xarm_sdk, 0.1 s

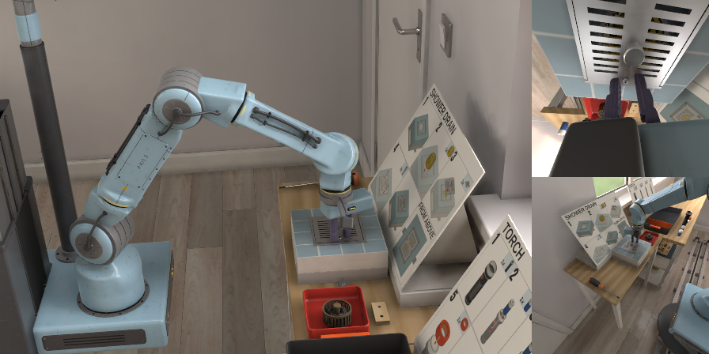R 568 -94 89, 0 0 -100, 94 33 0, 18. Base. Camera 404 -1583 1078, 1 87 -49, 100 -5 -5
arm.set_servo_cartesian([568.3, -93.6, 88.5, -179.9, 0.0, 109.2])
arm.set_gripper_position(218)
base.move(0.0, 0.0, 0.0)

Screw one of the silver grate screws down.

arm.set_servo_cartesian([569.3, -96.6, 88.5, -179.9, 0.0, 130.7])
base.move(0.0, 0.1, 0.0)
